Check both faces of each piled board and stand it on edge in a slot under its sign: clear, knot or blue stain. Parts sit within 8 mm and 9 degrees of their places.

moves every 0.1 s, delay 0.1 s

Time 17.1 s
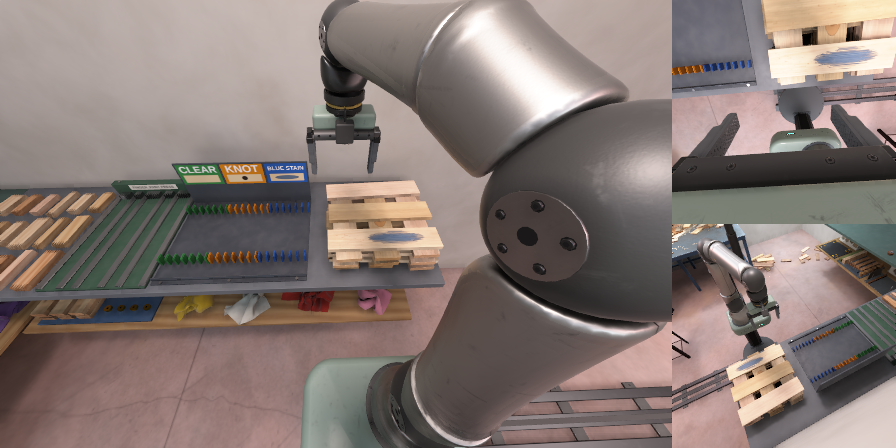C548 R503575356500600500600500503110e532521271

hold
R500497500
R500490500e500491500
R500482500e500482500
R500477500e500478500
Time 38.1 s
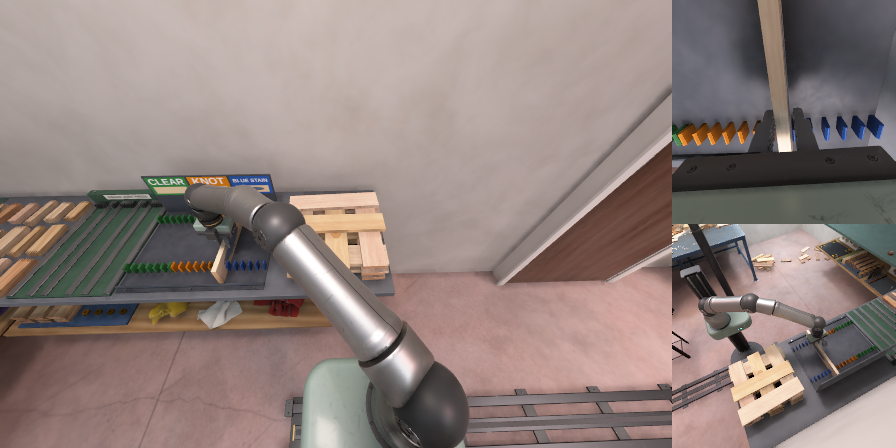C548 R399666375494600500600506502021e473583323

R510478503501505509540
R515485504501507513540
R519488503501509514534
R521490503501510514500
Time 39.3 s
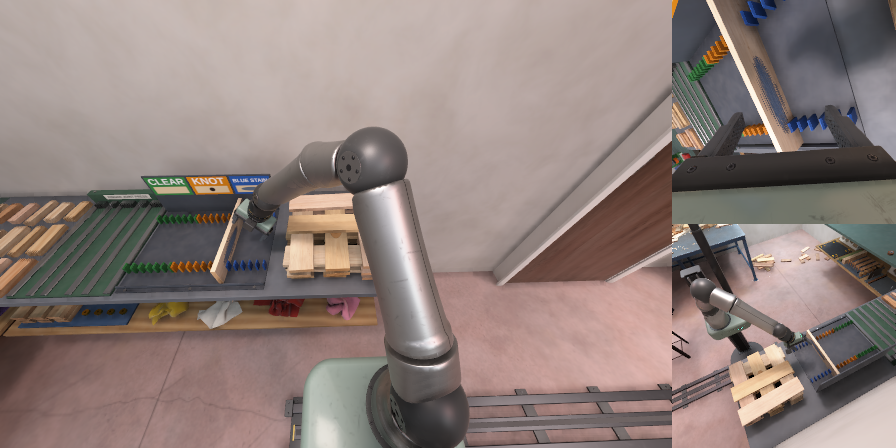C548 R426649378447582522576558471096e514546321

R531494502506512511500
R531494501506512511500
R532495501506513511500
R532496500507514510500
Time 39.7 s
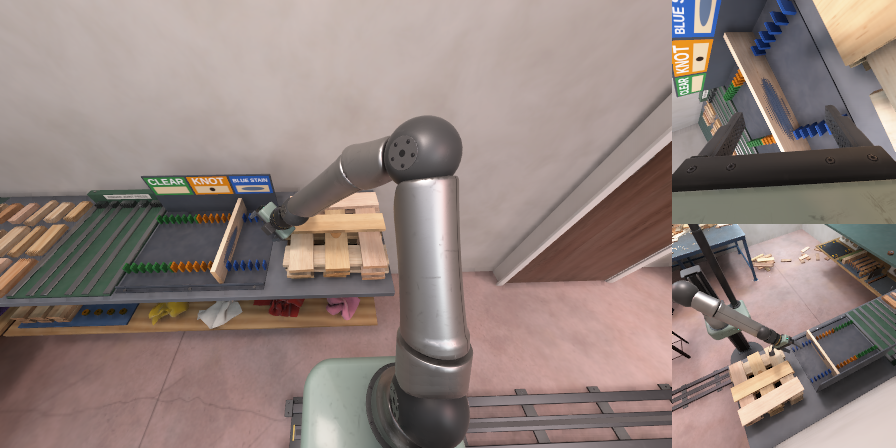C548 R440647378439569540559572464096e531543321

R530495500507513509500
R530495500507513508500e515498497
R530496500508514508500e509498497
R529497500508514507500
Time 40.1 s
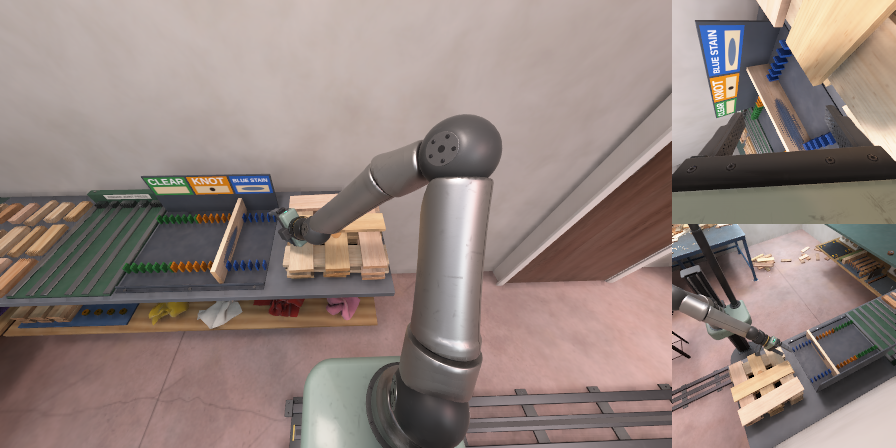C548 R454645378441555558540583462096e541543320

R529497501507515506500
R528497500508515506500
R525498498508515505500
R524499499508515504500
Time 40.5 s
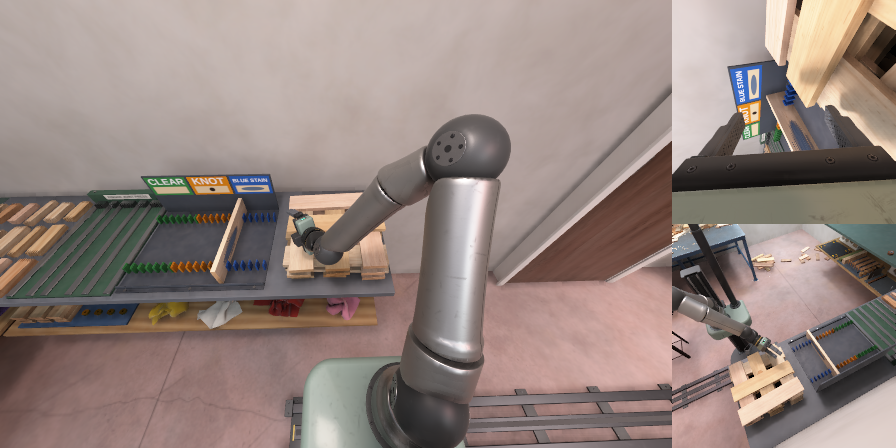C548 R466643378451542576523591465096e543543321

R523499499508515504500
R522499499507516503500
R520499498507517502500
R517500498508517502500
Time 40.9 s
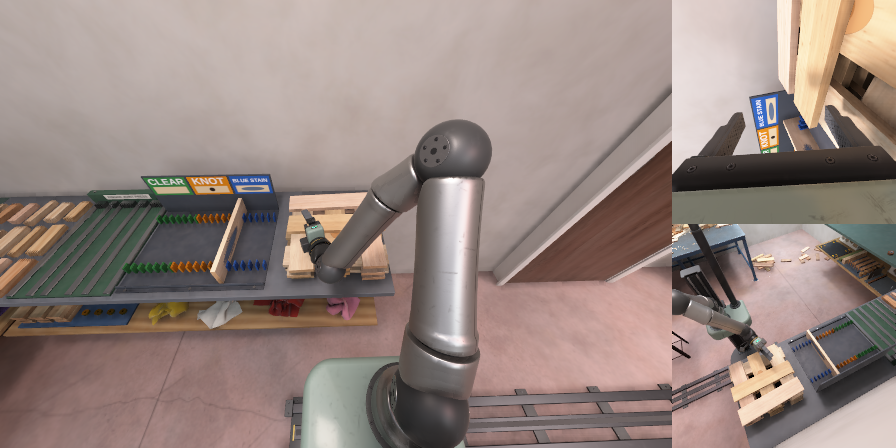C548 R477642377468530590510596472096e540547325

R515501499507517502500
R511500499506514501500
R507500498504510500500
R504501499502506500500
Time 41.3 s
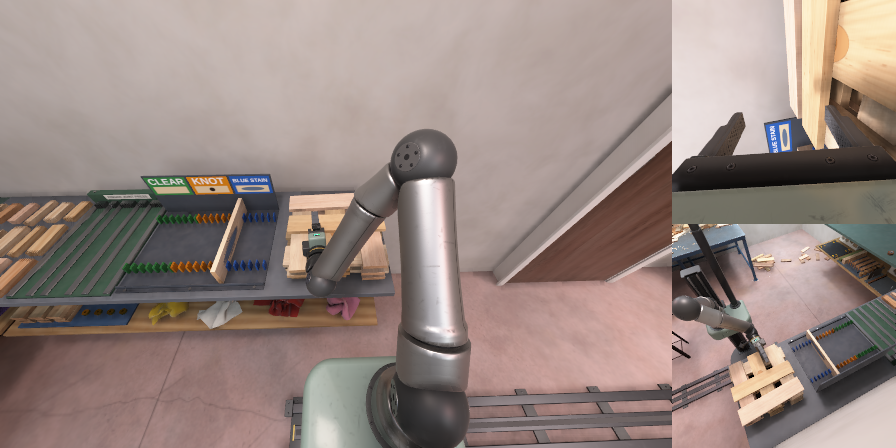C548 R483642376490519598502598481096e534553331

hold
hold
hold
R500503501
R500508504
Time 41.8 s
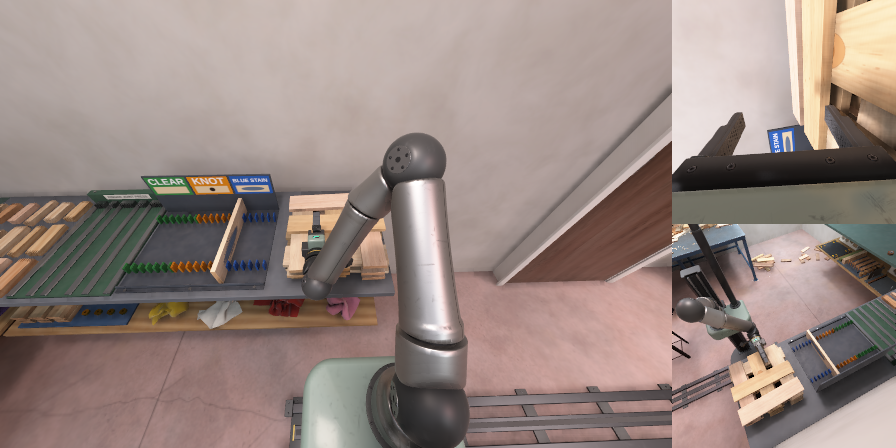C548 R484643376495518598501598482096e532555333

R499516512
R499520519
R499515523
R499506523
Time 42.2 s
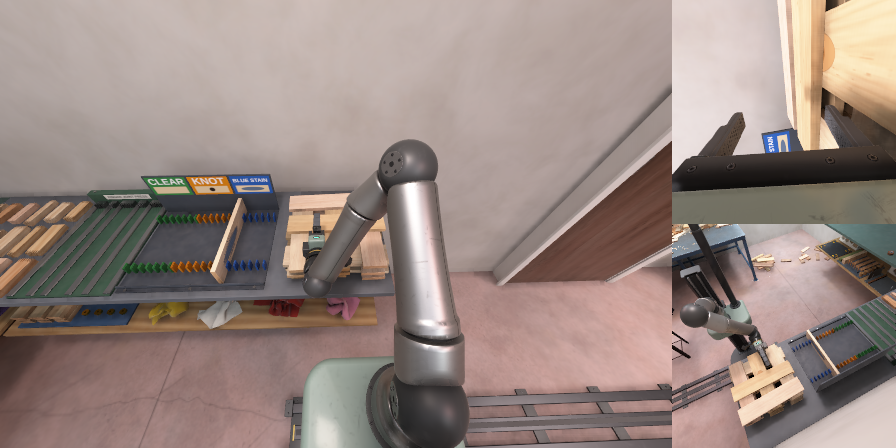C548 R484649381495518598501598482096e531561337

R499501520
R500501515
R500500510
R499500506
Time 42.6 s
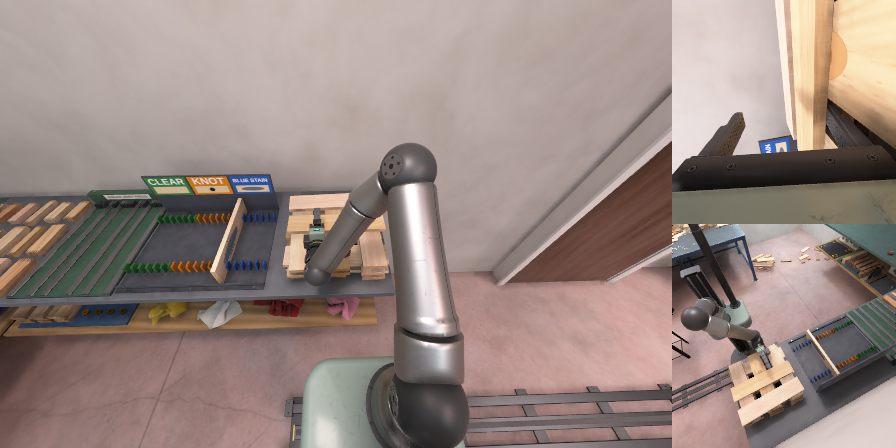C548 R484650390495518598501598482096e532562338

hold
hold
R500499500500500500460
hold
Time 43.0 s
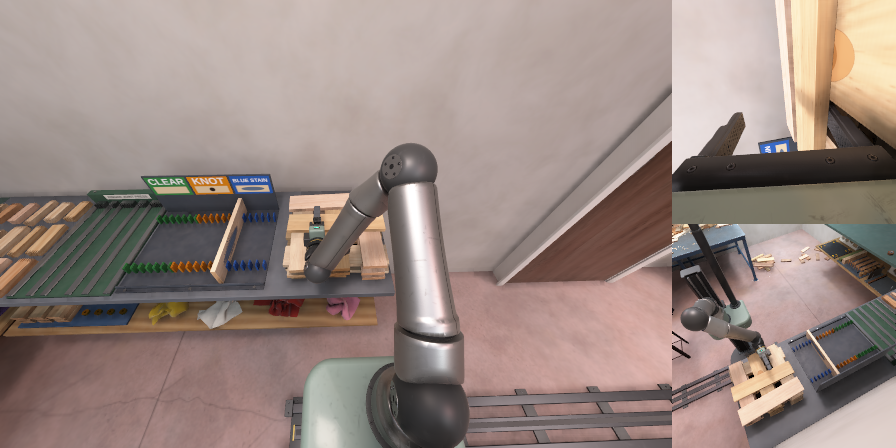C548 R483650391495518598501598482096e532562338

hold
hold
R500501500499500500487
R500503499495500500500
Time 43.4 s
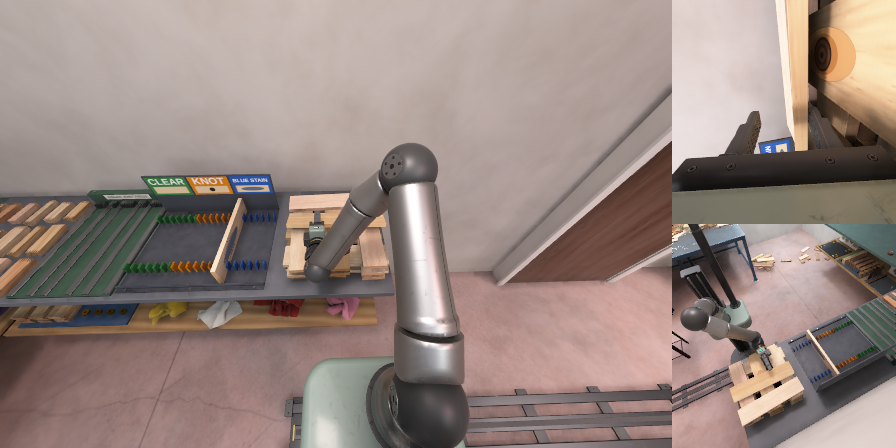C548 R483650391495518598501598482056e532562338

R500506499489500499486
R500507498487500499500
R500507499487500500500
R500505499492500500500
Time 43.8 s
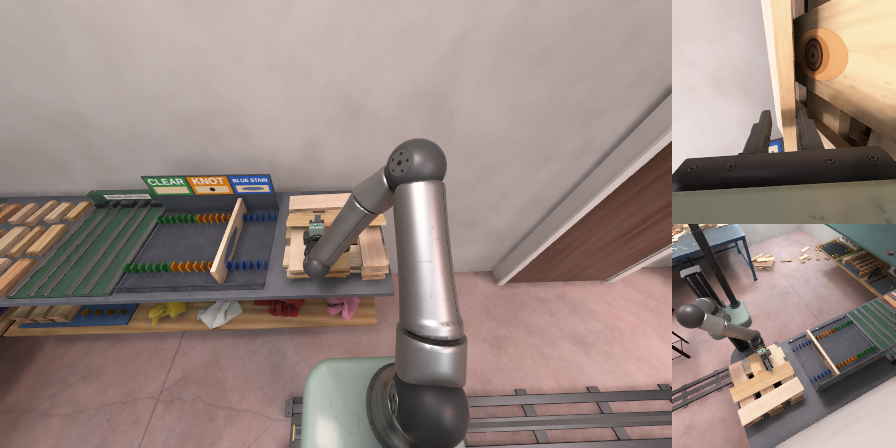C548 R483653391495531595502595469029e535558335

hold
R500500500
R501500500500500500471
R501500500
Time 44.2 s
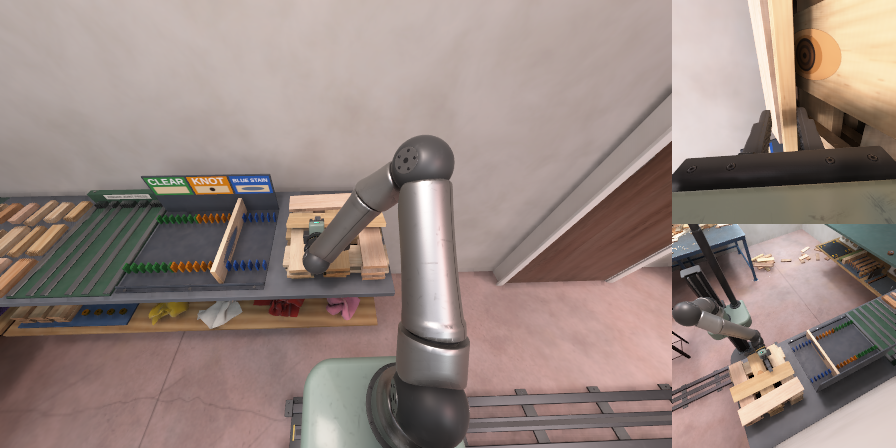C548 R483654391495537593501593463029e536556334

R500500500
hold
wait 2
R500498500498500499500e504497498
R500496501496500499500
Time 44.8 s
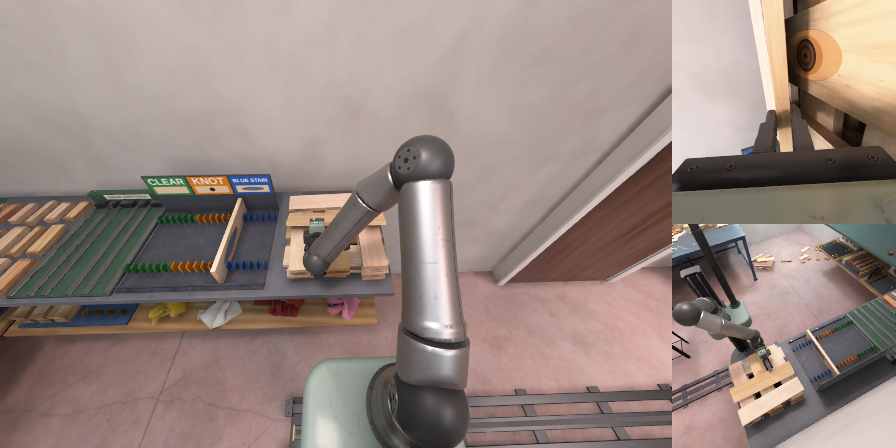C548 R484654391495537593501593463015e536557334

R500492502493500499500
R499487503491500499500
R499484503489500499500
R498484503488500499500
